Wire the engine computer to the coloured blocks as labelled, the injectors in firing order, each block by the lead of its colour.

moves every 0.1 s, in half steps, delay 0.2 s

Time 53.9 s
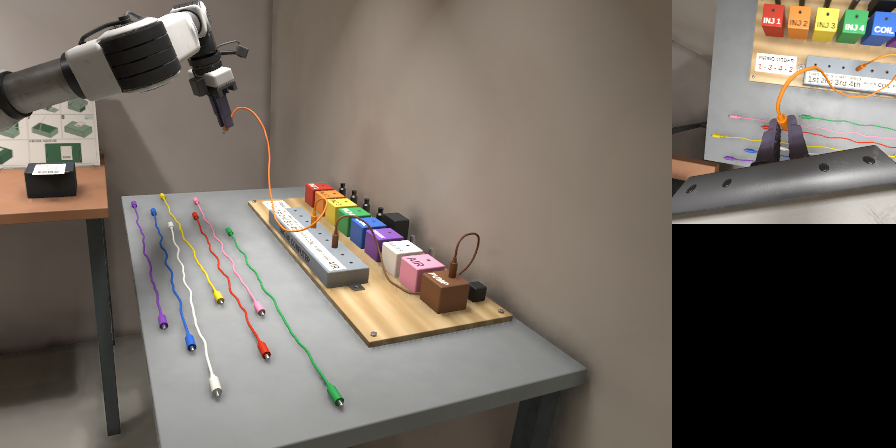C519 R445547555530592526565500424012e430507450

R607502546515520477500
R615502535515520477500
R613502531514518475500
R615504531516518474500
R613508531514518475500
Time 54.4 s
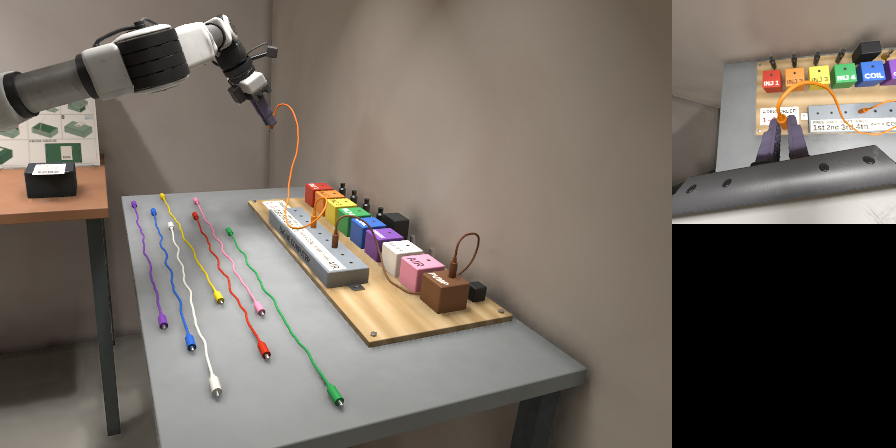C519 R471547567551580531551500414012e430509460

R613514531512516476500
R609522532510512479500
R593546528505510484500
R574574525503506489500
R549596517503504492500
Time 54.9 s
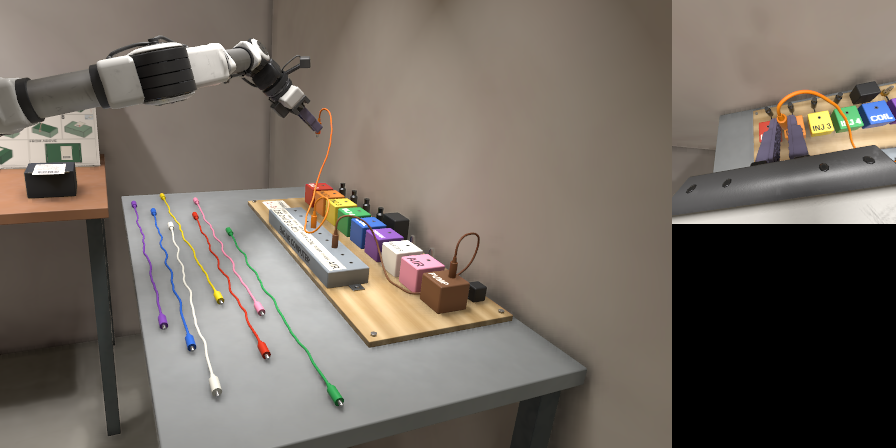C519 R497552576568566530540500409012e431516472

R532608506
R518608500499500498500
R511598499
R504572500
R502546499
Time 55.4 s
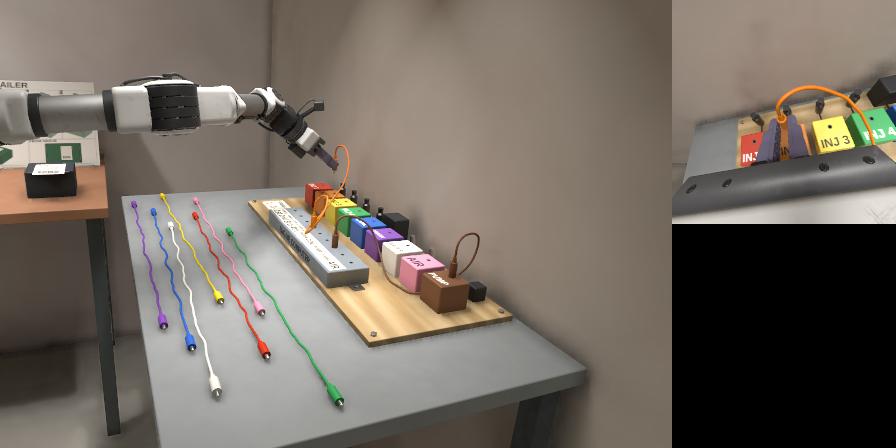C519 R505577579571564530539500408012e431531477

R502522499
hold
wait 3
R497502499
R497506499
R500510500
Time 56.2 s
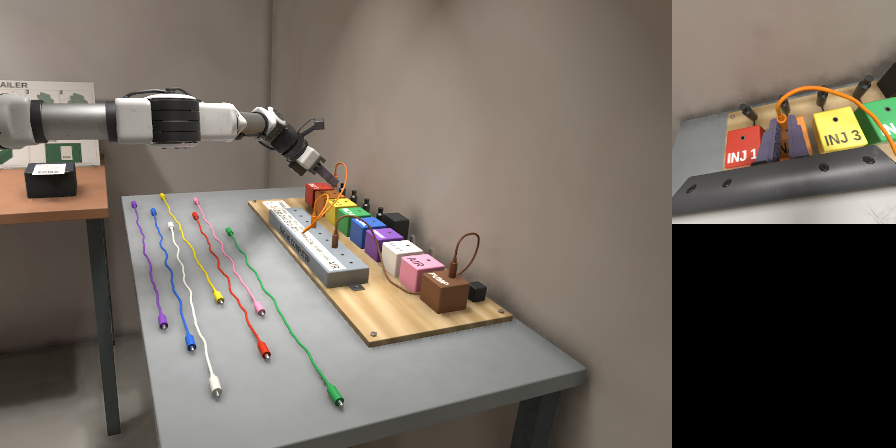C519 R505584579571564530539500408012e431534478

R500512500
R500514500
R500516500
R500518500
R500526500
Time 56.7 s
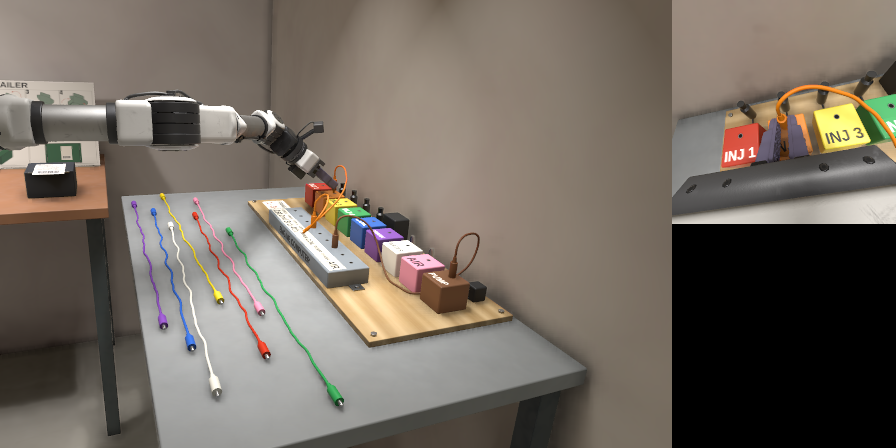C519 R505586579571563530539500408012e431536478

R497532499
R497534499
R497532499
hold
hold
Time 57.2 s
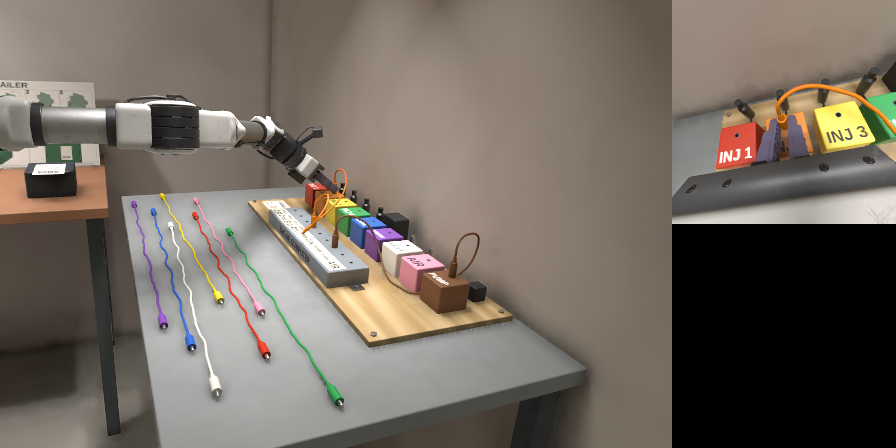C519 R505588579573561531539500408012e431537478

R497520499
R497510499
R497502499
R497496499497500504510
R497494499
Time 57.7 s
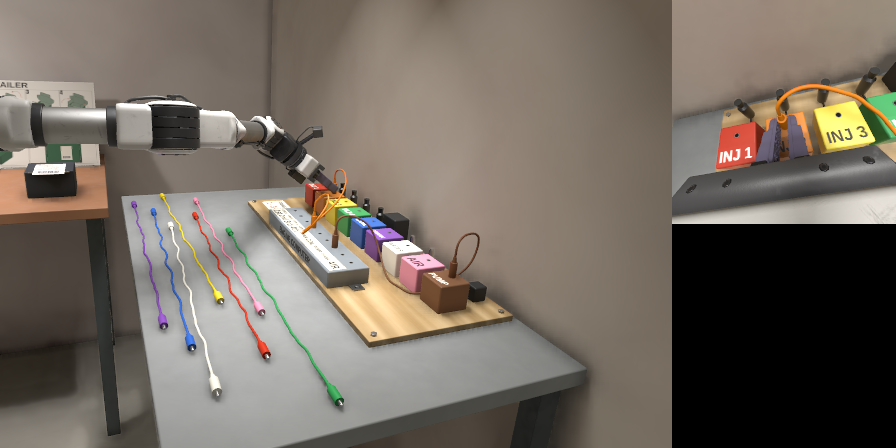C519 R505588579572563530539500408012e431537478

hold
hold
R497496499
R486484494
R468466485
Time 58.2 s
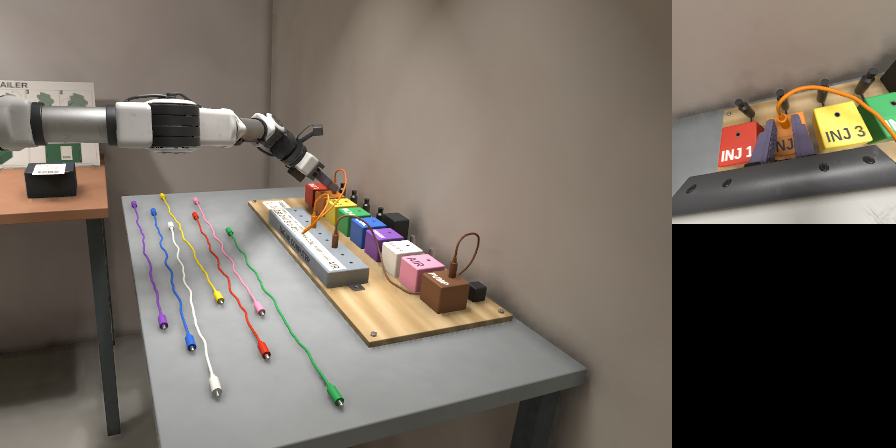C519 R505587579571563530539499408022e431536478

R450440478
R444424475499502503500e506442459
R448418478497506511500
R454424481492512520500
R466436486490516528500
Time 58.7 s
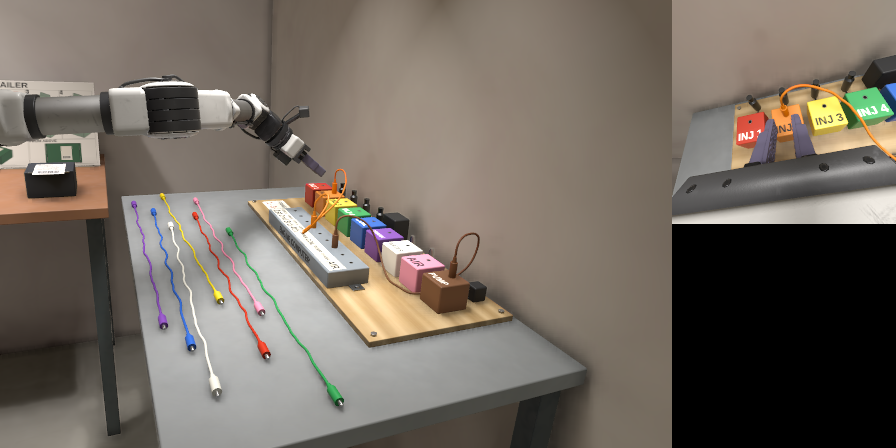C519 R493572574570565528537500407022e433525469

R471448488490518532500
R473456487491520534500
R469462484491522534500
R467468479492522533500
R464476474494522532500
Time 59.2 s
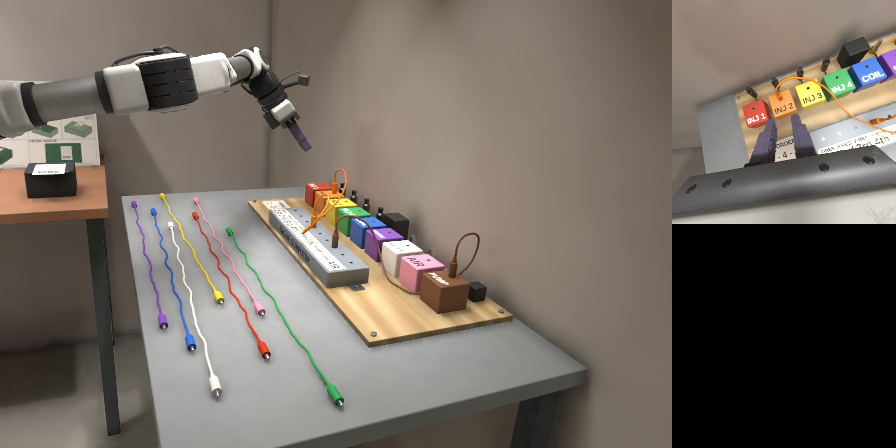C519 R485559570553584512522500402022e429517476

R464484469494524532500
R462488470496524531500
R461494468498524530500
R460498467500526531500
R462502466500526531500
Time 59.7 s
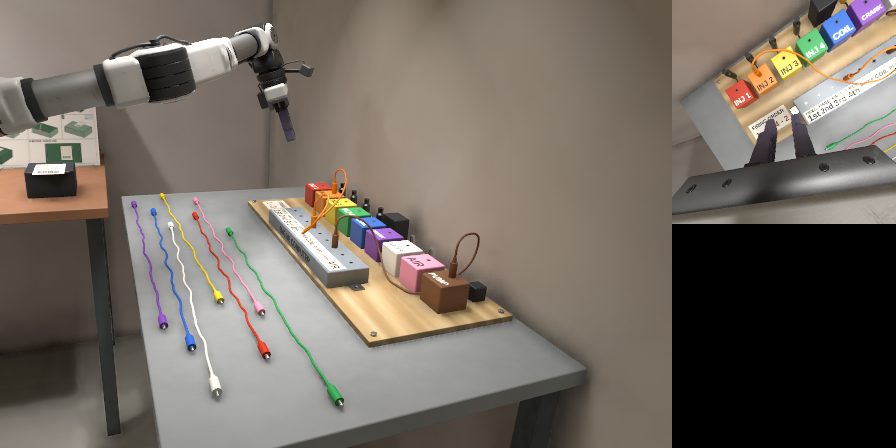C519 R475554563528596501501501400022e428515479

R463506467502526530500
R463508467504526529500
R462510466504528529500
R462512466506528529500
R463514467508528528500
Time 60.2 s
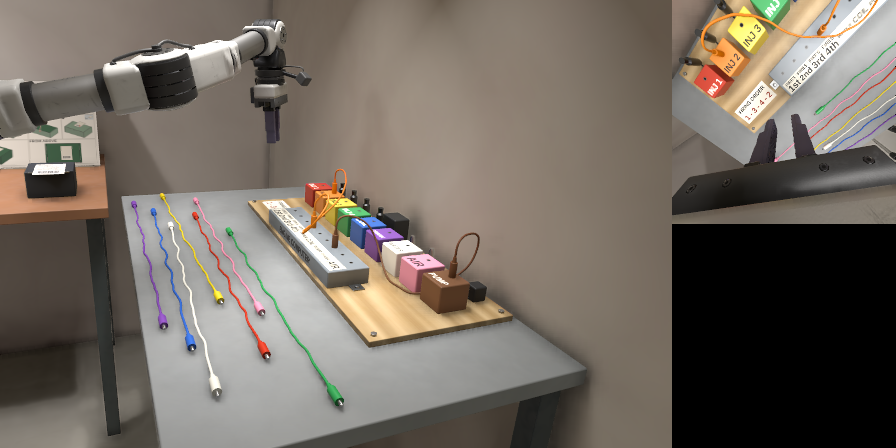C519 R465556554502600500477501403022e431518473

R466518468509528527500
R466520468511528526500
R466524470511530526500
R469526471512530523500
R470530473514530522500
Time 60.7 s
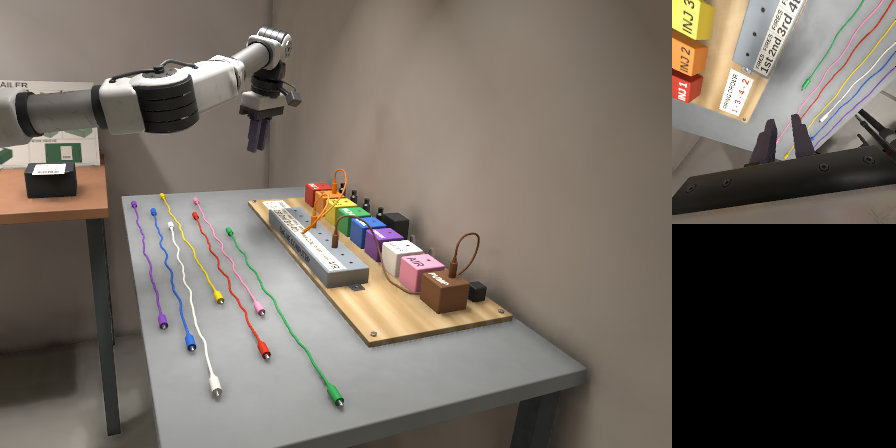C519 R456561546481597511453501412022e434526458

R473534474514530522500
R475538477515532519500
R478540480515532517500
R480540483515532517500e488568434
R483542484517532516500
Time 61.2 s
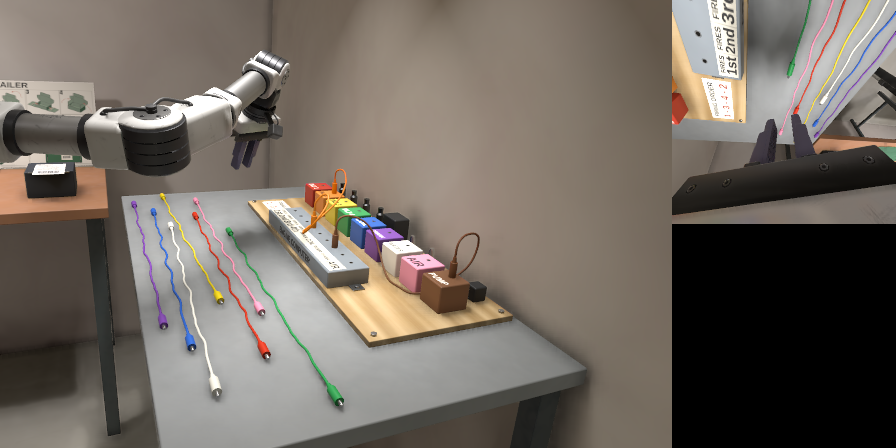C519 R449570540470590531430501428022e434539440

R486546487516534514500
R489550488516534514500
R491558491517532511500
R492566493516530510500
R495564496512520505500
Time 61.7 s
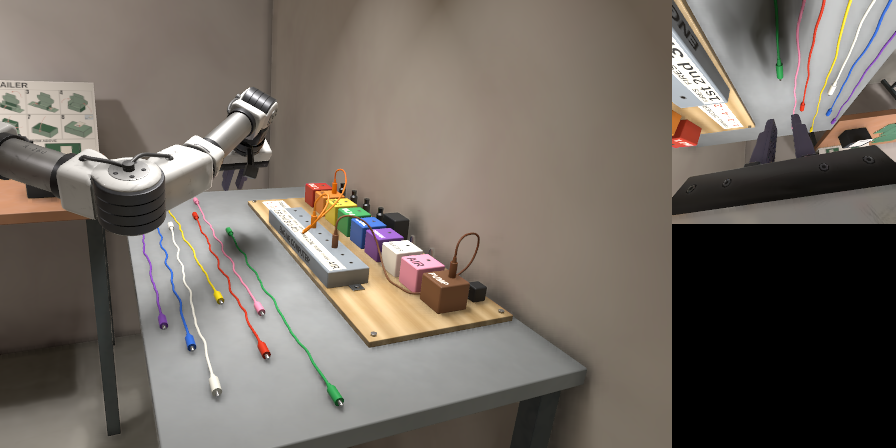C519 R446582536472580553412501452022e429557425

R496554497505510502500
R497532499
R500512500
hold
hold
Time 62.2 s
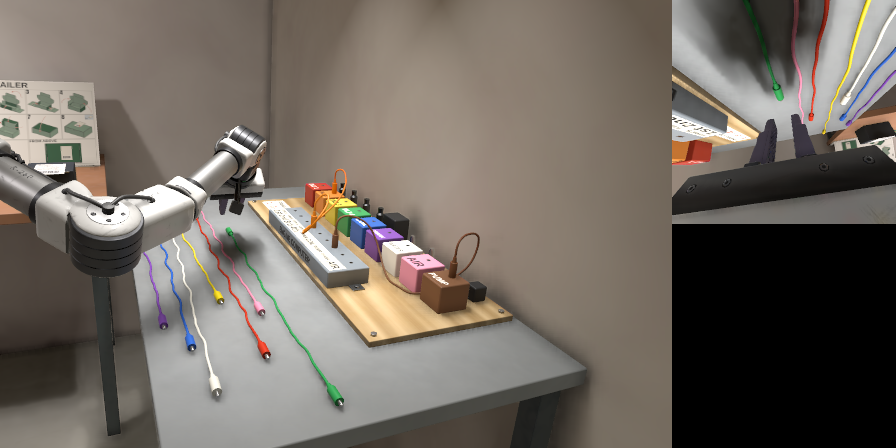C519 R445593536476577559408501461022e424566419

R500518500
R499534503
R499544503500502500500
R499540503
R498534501
R500528500
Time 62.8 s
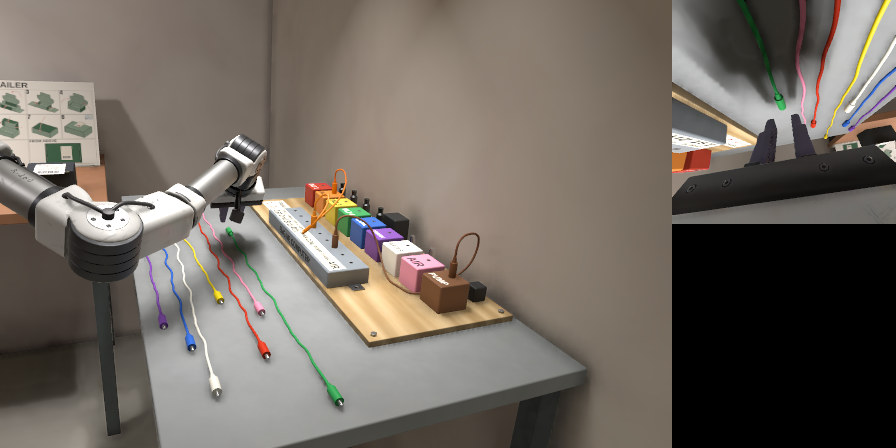C519 R445600536476577560408501462022e423569420

R500522500
R500516500
R500508500
hold
R500502500500500500478
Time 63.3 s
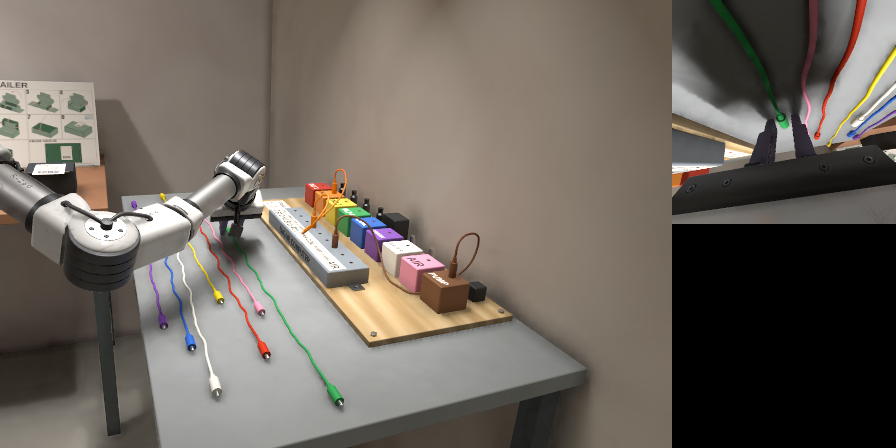C519 R445606536476577560408501462022e422571420

hold
hold
hold
R503502501
hold
hold
